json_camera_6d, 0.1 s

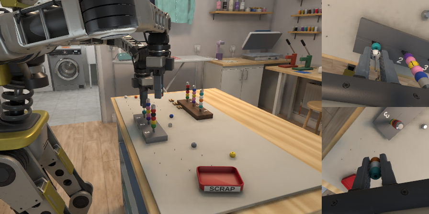R -6 -43 707, 0 94 33, 24 -32 92, 17. L -72 -13 941, 0 94 33, 39 30 -87, 17. Base. Camera 1213, 0 -94 -33
{"right": {"position": [-0.006, -0.043, 0.707], "rotation": [-0.971, -0.077, 0.228, 0.241, -0.322, 0.916], "gripper": 0.017}, "left": {"position": [-0.072, -0.013, 0.941], "rotation": [0.920, -0.134, 0.368, 0.392, 0.304, -0.869], "gripper": 0.017}, "base": [0.000, 0.000, 0.000]}

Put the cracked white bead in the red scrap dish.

{"right": {"position": [-0.006, -0.043, 0.707], "rotation": [-0.971, -0.076, 0.228, 0.241, -0.323, 0.915], "gripper": 0.000}, "left": {"position": [-0.072, -0.039, 0.932], "rotation": [0.920, -0.134, 0.368, 0.392, 0.304, -0.868], "gripper": 0.000}, "base": [0.000, 0.000, 0.000]}
